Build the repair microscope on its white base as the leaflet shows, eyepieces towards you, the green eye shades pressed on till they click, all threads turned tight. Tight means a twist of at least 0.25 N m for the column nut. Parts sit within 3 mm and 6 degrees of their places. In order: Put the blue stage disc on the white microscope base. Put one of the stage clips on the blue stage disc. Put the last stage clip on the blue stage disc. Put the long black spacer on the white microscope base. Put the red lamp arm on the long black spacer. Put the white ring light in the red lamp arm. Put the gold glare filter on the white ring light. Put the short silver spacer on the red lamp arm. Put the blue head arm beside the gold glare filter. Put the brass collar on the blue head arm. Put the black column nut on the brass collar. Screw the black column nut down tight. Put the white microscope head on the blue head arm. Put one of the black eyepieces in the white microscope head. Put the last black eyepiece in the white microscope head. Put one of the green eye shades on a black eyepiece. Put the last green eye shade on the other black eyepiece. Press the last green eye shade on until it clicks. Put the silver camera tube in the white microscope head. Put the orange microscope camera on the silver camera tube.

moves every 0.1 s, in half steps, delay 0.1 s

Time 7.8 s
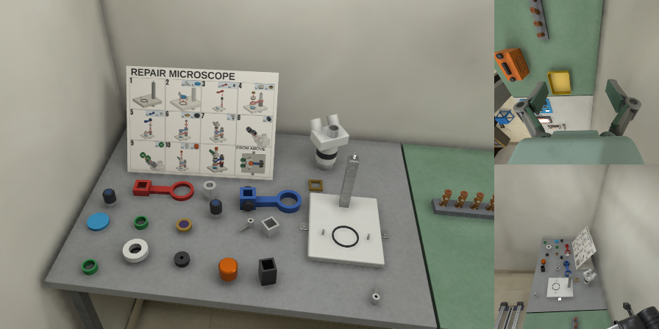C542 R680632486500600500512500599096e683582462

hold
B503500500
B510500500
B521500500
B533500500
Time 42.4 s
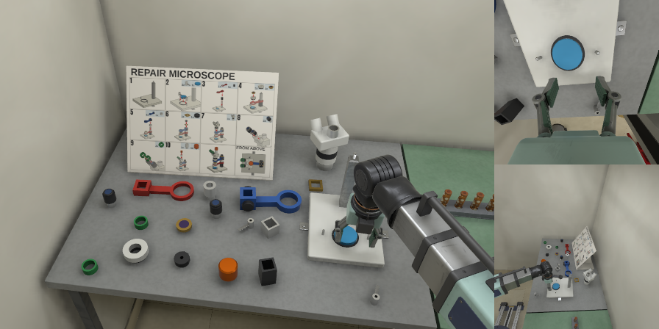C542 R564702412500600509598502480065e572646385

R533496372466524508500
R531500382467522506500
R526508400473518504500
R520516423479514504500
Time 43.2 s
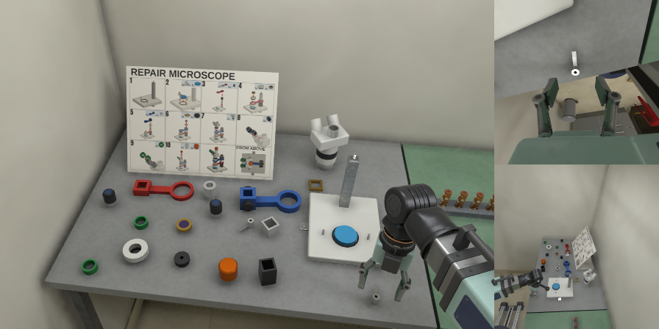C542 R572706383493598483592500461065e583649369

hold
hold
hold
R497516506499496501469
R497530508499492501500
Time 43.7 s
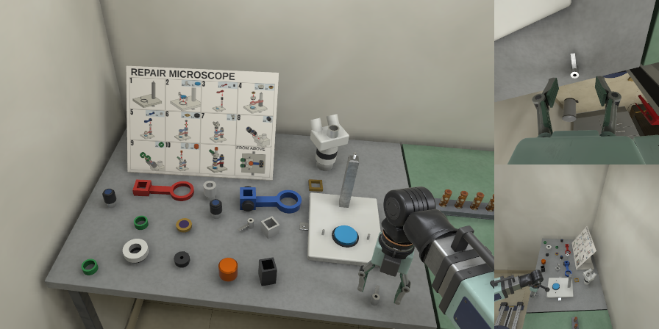C542 R572708383493598482592500460065e583651369

R497542508499492501500
R500540506
R500528503
hold
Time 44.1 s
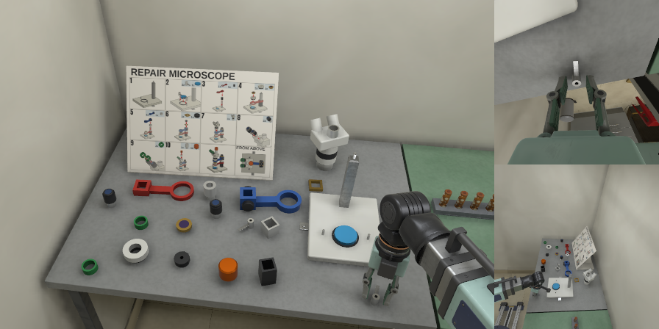C542 R572713384493598481593500463034e583655371

R500504500
hold
hold
R500500500500500500466
hold
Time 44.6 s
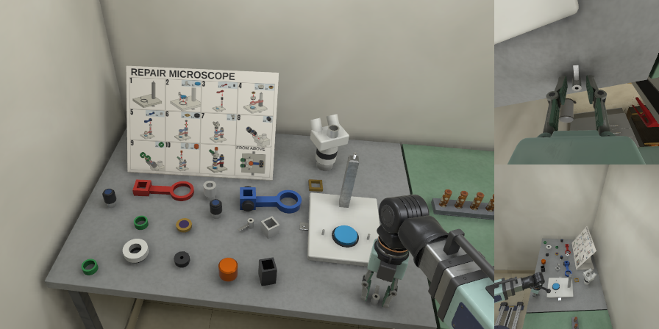C542 R572715384493598481593500464034e583656371

hold
hold
hold
hold
hold
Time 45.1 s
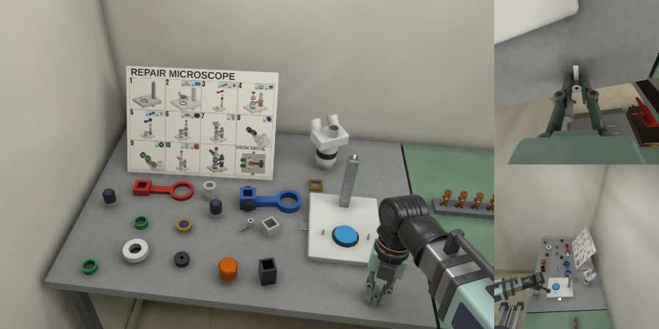C542 R572715384493598481593500464015e583656371

hold
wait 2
R500476500500502500500
R499454501500508500500
R494436511501520499500
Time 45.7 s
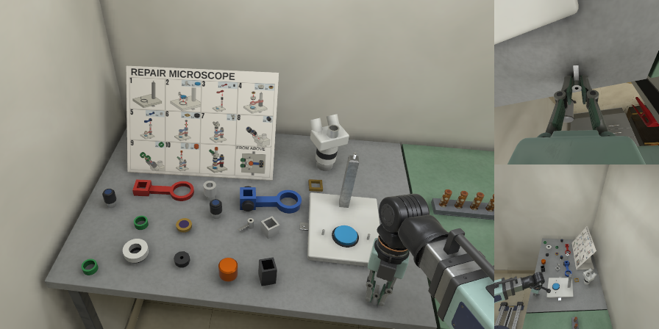C542 R572713384493598481593500463015e583656371

R487436524503532497500
R472440552503552497500
R458446578504568496500
R447454598503580497500
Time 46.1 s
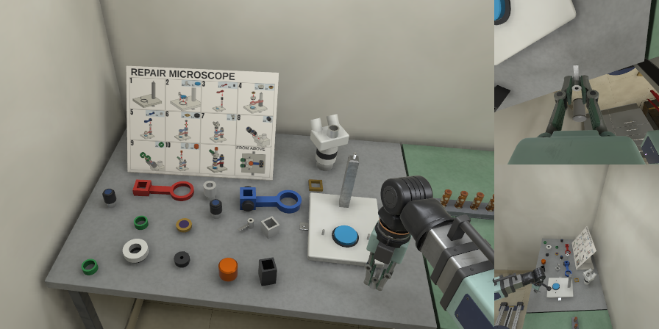C542 R569703389490598485584499445015e582648373

R442462608503586497500
R439472610503590500500
R439482613501592501500
R439494610501588504500
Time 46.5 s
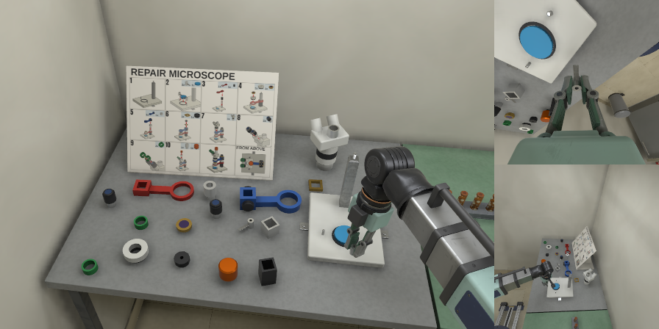C542 R558696409486599493542499409015e574641389

R444504606500582506500
R453516589500570506500
R463526568500556506500
R476536542500540503500
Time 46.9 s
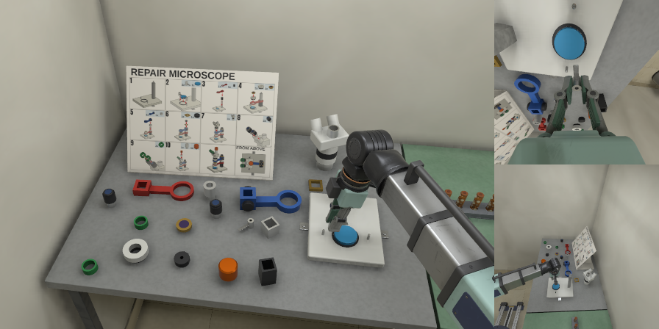C542 R550698425481598499501500400015e569643401

R488542520500528503500
R497532506
R501518501501508501500
hold
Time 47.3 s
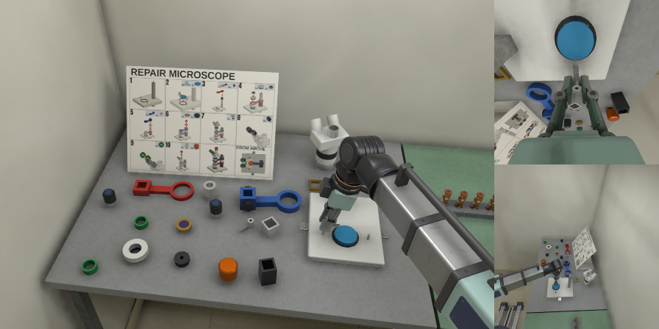C542 R548703427480598501489499401015e568647403

R500500500500502500500
R500500500
hold
hold
R500502500
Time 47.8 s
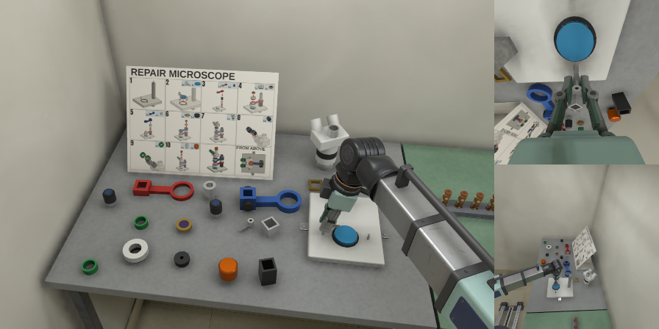C542 R549704427480598502488499401015e568648402

R500506500
R500510500
R500512500
R500512500
R500512500
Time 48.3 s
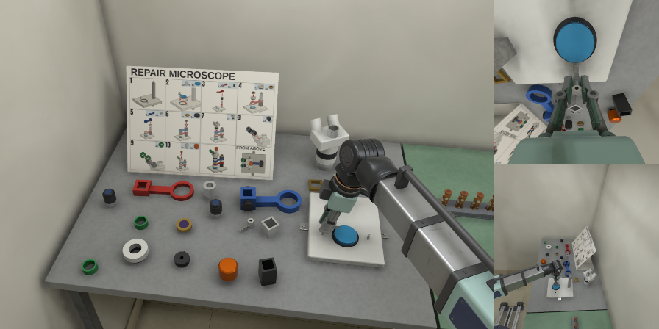C542 R549705427480598502488499401015e568649403

R500514500
R499518499
R499518499
R499518499
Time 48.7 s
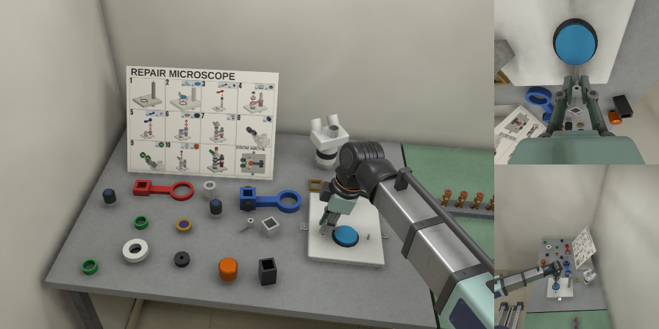C542 R549706427480598502488500401015e568650403

R499520501
R499522501
R499526501
R497528500
